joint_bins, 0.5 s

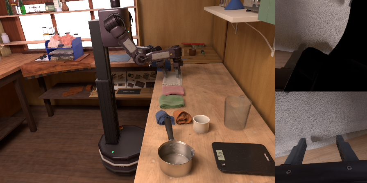R joints 28 -8 -20 67 -69 -89 -72, 515 7 920, 10 1 -99, 28 96 4, 58. L joints 1 16 -45 110 7 -85 37, 411 33 922, 32 -2 -95, -7 -100 0, 59. Torso joints 874. Base. Camera 406 -1594 1514, -13 90 -42, 99 11 -7

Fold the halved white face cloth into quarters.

141 128 111 106 123 139 107 135 130 125 126 120 127 133 128 136 128 128 128 128
